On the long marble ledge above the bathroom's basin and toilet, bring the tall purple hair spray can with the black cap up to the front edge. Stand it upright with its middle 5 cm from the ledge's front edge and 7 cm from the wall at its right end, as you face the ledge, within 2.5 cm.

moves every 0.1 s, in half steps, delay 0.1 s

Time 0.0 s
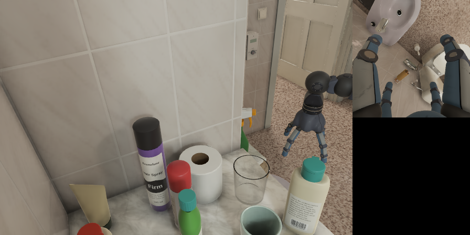C533 R605659434500600500538500407150t500414647i586500647m500586647r414500647e651587388

hold
B500495500
B500484500
B500469500
B500455500
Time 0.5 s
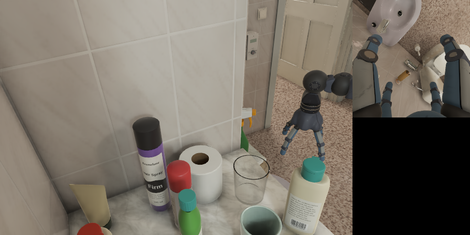C533 R604659438500600500538500407150t500414647i586500647m500586647r414500647e650587390

B500446500
B500443500
B500446500
B500453500
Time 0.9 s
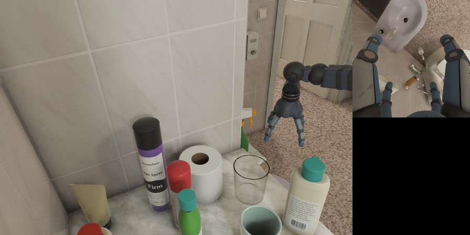C533 R595659460500600500538500407150t500414647i586500647m500586647r414500647e642587410

B500465500
B500480500
hold
hold
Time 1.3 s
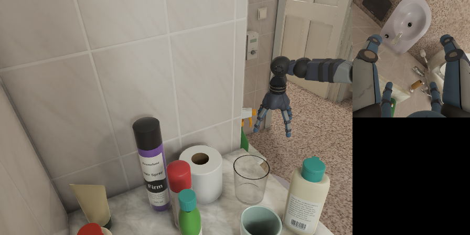C533 R590659472500600500538500407150t500414647i586500647m500586647r414500647e636587426

hold
hold
hold
hold
R495496503508510510500t500503500i497500500m500497500r503500500
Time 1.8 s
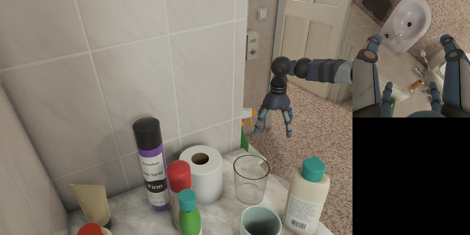C533 R590659471500600500538500407150t500414647i586500647m500586647r414500647e636587425

R492490506516522520500t500506500i494500500m500494500r506500500
R493484505520534529500t500509500i491500500m500491500r509500500
R490476508522540538500t500511500i490500500m500490500r510500500
R492470506519542541500t500509500i489500500m500489500r511500500
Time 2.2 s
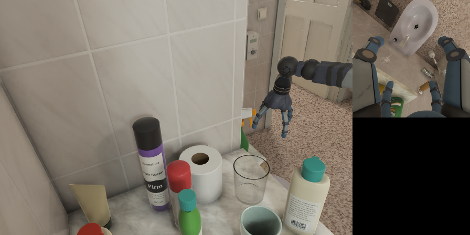C533 R588656473488599511523513404143t500420647i580500647m500580647r420500647e642592419

R495464505516542545500t500507500i489500500m500489500r511500500
R495458503514542546500t500505500i489500500m500489500r511500500
R498456502512542548500t500505500i496500500m500496500r504500500
R498450502507540549500t500506500i496500500m500496500r504500500
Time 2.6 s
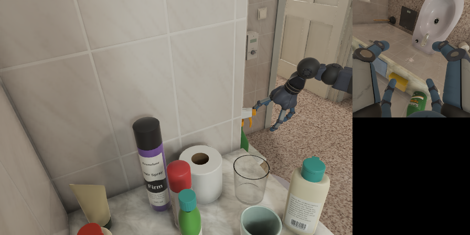C533 R586649474464588531485527405120t500431647i566500647m500566647r434500647e652598406

R499446496505538550500t500501500i496500500m500496500r504500500
R497442493502536552500t500509501i480500499m500480499r520500499
R496440489500534553500t500499500i499500500m500499500r501500500
R497436487497532557500t500502500
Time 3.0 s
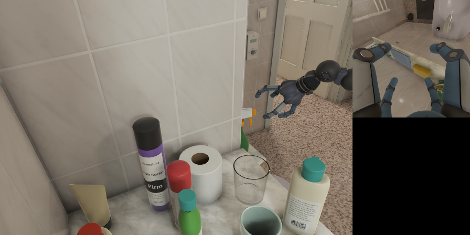C533 R585636474445569547449518416108t500435647i559500647m500559647r441500647e661600394

R496434481493528558500t500501499i508500500m500508500r492500500
R495434476491524557500t500502499i504500499m500504499r496500499
R494434472488522559500
R494434466484518560500
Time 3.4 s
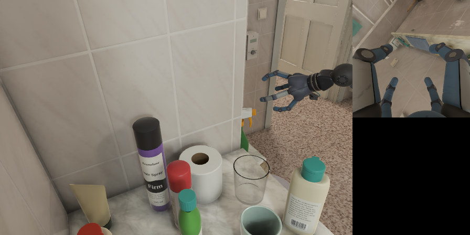C533 R584621471432546558431488429106t500439647i561500647m500561647r439500647e668600384

R491434461480512559500
R486436454476506558500
R483438447474502558500
R480440442470496557500
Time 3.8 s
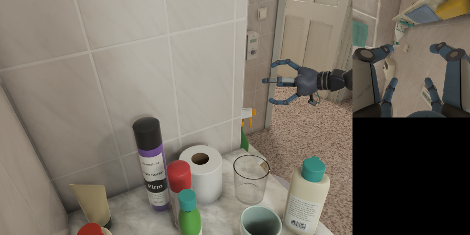C533 R581606462424522560438448441107t500438646i562500646m500562646r438500646e675598376

R479444438469492554500
R476448433466486552500
R473452428463482547500
R472454424459478544500
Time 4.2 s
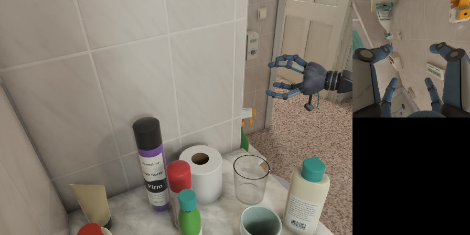C533 R577593449415503553469416455107t500438646i562500646m500562646r438500646e682596374

R473458422458476542500
R473462420457474537500
R474464416455470533500
R475466414452468528500
